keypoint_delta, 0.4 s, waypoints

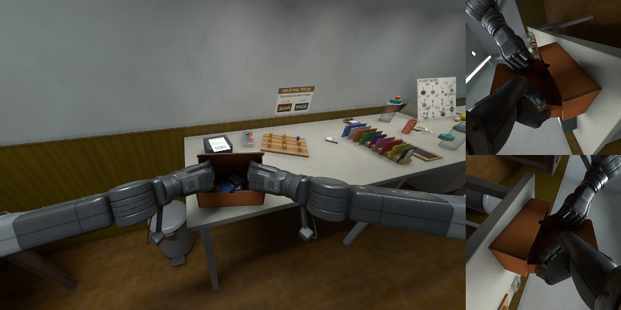R 79 339 377, -3 42 91, -100 -4 -2, 1, tips 15 27 124, 20 43 123, 4 44 124, -12 46 121, -28 64 109. L -93 333 371, -6 42 91, -100 4 -8, 0, tips 15 -32 123, 18 -45 123, 4 -46 124, -12 -48 120, -28 -68 109. Base. Camera 445, 0 57 82, 100 0 0

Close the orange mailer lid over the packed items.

R500500500508501501491500500t500495500i500509502m500508500r500507500l500506500 L499500502500503499500503499t507485495i502509496m500503498r500501501l496501501 B500500500
